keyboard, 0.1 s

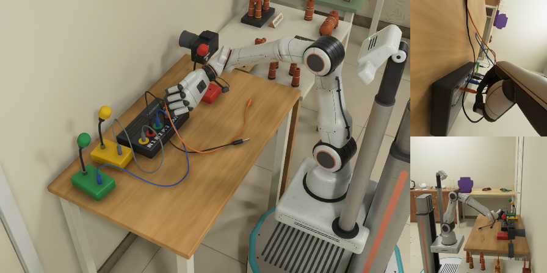R -158 1174 1407, -90 43 5, -8 -5 -100, 0, tips 22 55 153, 26 78 155, 9 61 98, -14 58 87, -30 57 78. Base. Camera 1266, 0 69 73, 100 0 0

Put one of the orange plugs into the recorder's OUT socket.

> z9 thumb 1 -2 1 index 0 2 1 middle 0 -1 2
